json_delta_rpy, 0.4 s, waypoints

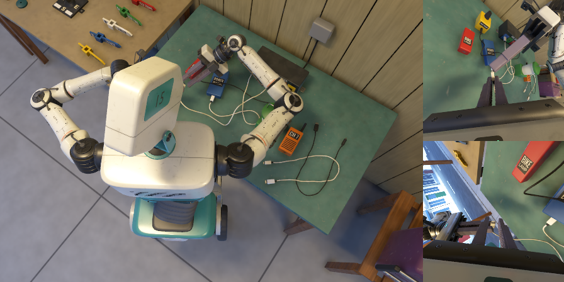R 429 -36 923, -30 75 -59, -23 -66 -72, 27. L 394 -9 921, 10 -73 -68, -24 -68 69, 8. Base. Camera -240 -193 2095, 33 4 -94, 4 -100 -3

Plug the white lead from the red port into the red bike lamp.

{"right": {"position": {"x": -4.0, "y": 10.2, "z": -7.8}, "rotation": {"roll": 0.0, "pitch": -0.1, "yaw": 0.0}}, "left": {"position": {"x": -0.1, "y": 0.0, "z": 0.1}, "grip": 0.00}}
